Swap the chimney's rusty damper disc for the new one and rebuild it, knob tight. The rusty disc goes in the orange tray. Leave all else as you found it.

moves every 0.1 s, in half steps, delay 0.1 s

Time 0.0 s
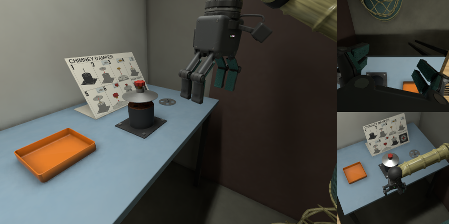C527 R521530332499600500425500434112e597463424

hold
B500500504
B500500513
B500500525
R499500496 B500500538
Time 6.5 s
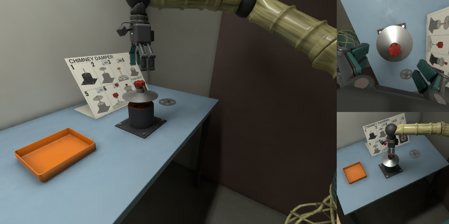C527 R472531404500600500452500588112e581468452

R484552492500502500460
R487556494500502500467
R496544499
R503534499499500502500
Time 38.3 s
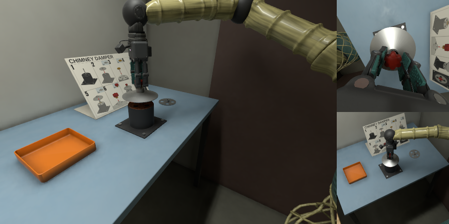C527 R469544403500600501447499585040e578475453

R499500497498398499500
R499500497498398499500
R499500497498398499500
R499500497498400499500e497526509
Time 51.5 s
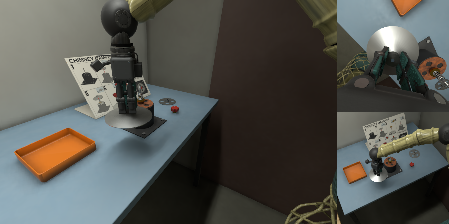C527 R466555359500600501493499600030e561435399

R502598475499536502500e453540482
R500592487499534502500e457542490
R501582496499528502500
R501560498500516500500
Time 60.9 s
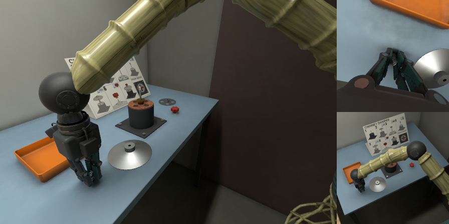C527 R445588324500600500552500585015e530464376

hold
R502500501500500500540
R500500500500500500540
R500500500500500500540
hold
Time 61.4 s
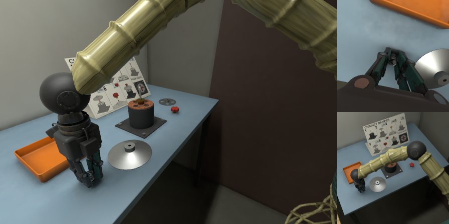C527 R445588324500600500553500585031e530464376

hold
hold
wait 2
R500470500
R501438503
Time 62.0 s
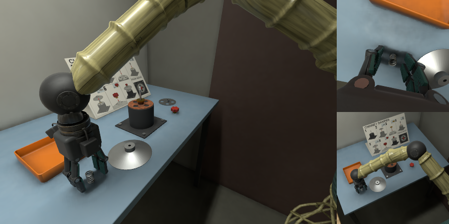C527 R445588324500600500552500585056e530464376

R506422519e530456516
R513422538
R515420556
R520420568
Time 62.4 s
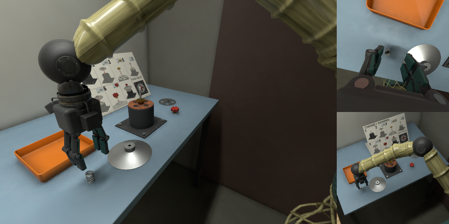C527 R447571330499600500552500585056e537455380

R522422573
R523424577
R524430582e553464555
R524436586e554468554
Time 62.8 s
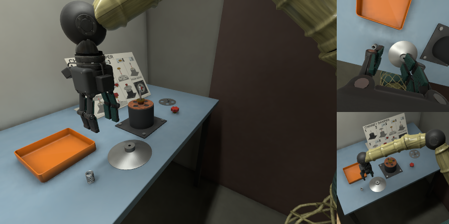C527 R452554346499600500552501585056e548446393

R526442588e553474555
R526448593
R527456597
R529464598
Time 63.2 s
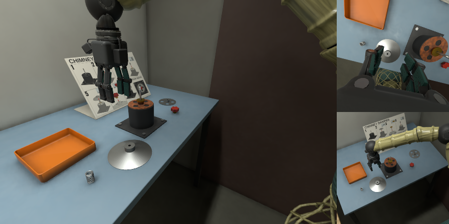C527 R458542366499600500552501585056e560440406

R530476600
R529486602
R530500600e546504553
R528512594
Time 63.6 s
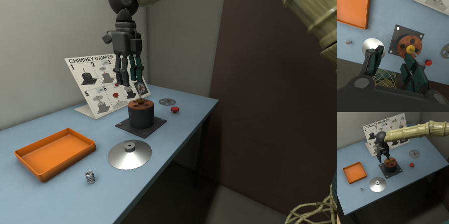C527 R465538388499600500552501585056e572439420

R522522573
R515530549
R507544523
R502556507
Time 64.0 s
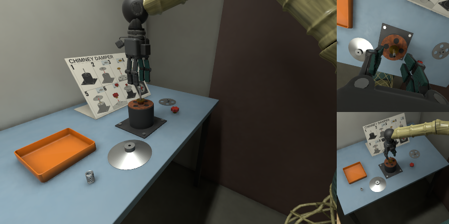C527 R469543403499600500552500585056e578442429

R500566500
R501566498
R501560498
R501546498
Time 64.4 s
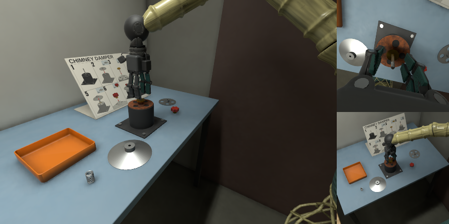C527 R469557403500600500552500585056e574447430

R501524498
hold
R500498500
hold
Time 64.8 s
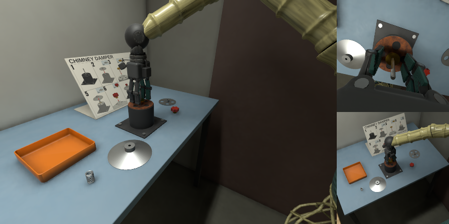C527 R469562403500600500552500585056e572449431

R500500500500500500465
hold
hold
hold
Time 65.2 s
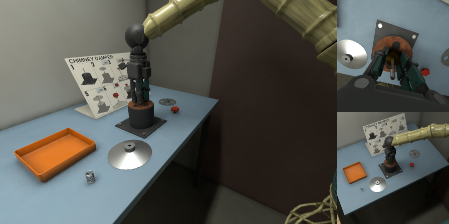C527 R469562403500600500552500585031e572449431

hold
hold
R501460498
R501422498e526468492
R501404498
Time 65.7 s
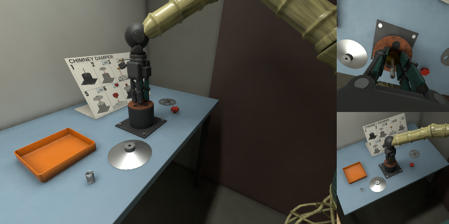C527 R469559403500600500552500585030e573448431

R502410501
R508428520
R520448542
R533474568
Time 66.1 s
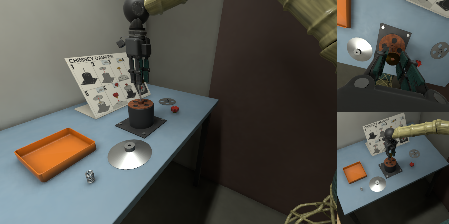C527 R470541405499600500552500585030e580442430

R538498584
R540532585
R536560577
R530582563e514530534
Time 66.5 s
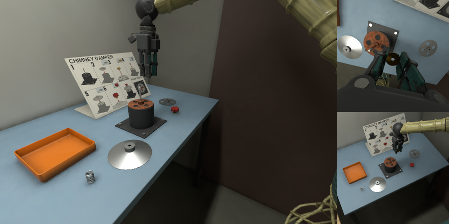C527 R478540421499600500552501585030e590444440

R524590550
R519596538
R517600531
R511604523
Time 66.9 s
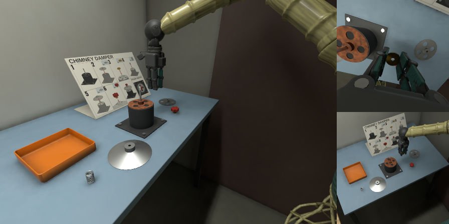C527 R483559433500600500552500585030e591452447

R508602515
R506594508
R503580503
R502556501
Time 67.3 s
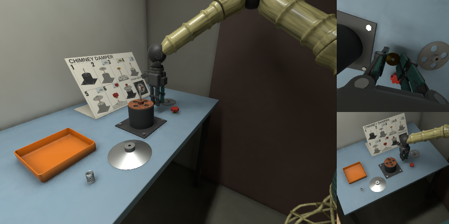C527 R485582437500600500553500585030e586461451

R501534498
R501514498
hold
hold
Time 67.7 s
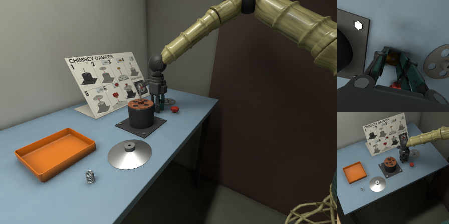C527 R485591437499600500552500585030e583465451

R501500498500500500526
hold
hold
R500498500
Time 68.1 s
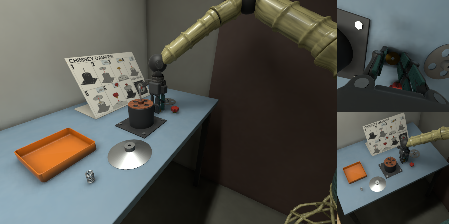C527 R485591437499600500552500585046e584465451

hold
hold
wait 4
R499498497
hold
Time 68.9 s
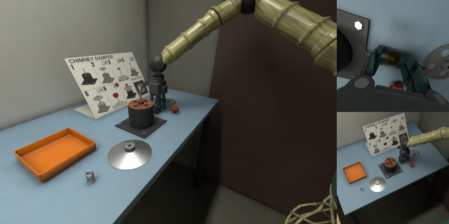C527 R485591437499600500552500585056e584465451

R501498498
hold
hold
R501484498
R501462498e511480493
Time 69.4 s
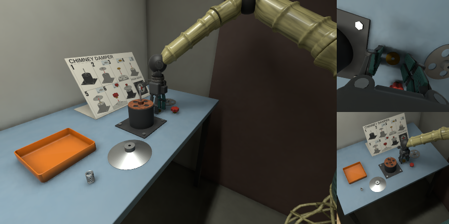C527 R485590437500600500552500585056e584465451

R499432496
R497408495
R496394492
R496392488
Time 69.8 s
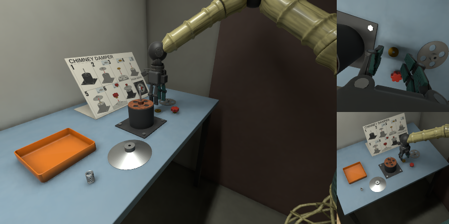C527 R485574437499600500552500585056e588459450

R492394480
R486396472
R480402460
R476412446
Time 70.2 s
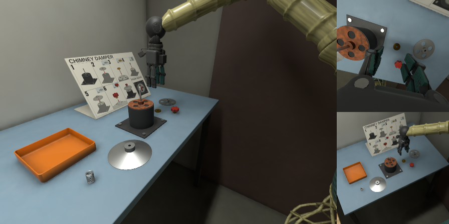C527 R483551432499600500552501585056e594451447

R467434428e471462453
R461456413
R457482408
R459504413
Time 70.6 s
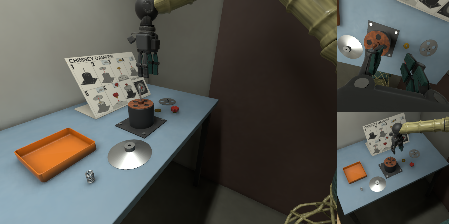C527 R475538416499600500552500585056e589443437

R469518433
R481526456
R490536478
R497546495
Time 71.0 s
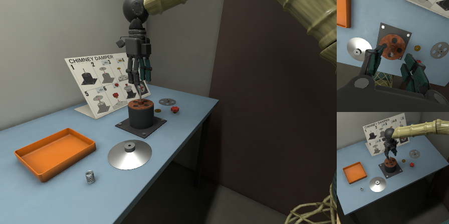C527 R469542403500600500552500585056e579442430

R500554500
R500556500
R501558498
R502556501
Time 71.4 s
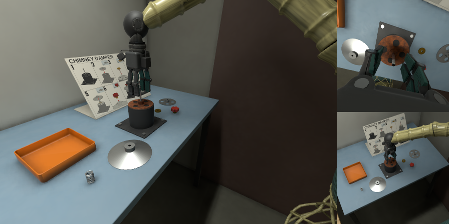C527 R469555403500600500552500585056e575446430

R502548501e484512497
R500536500
R501518498
R501504498
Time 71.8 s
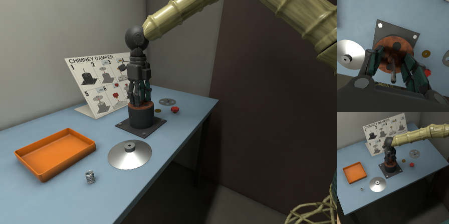C527 R469564403500600500552500585056e571449430

hold
hold
R501500498500500500460
R501500498500500500460
R500498500500500500460
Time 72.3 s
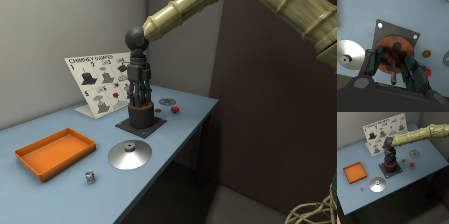C527 R469564403500600500552500585056e571449430

R500498500500500500467
hold
hold
hold
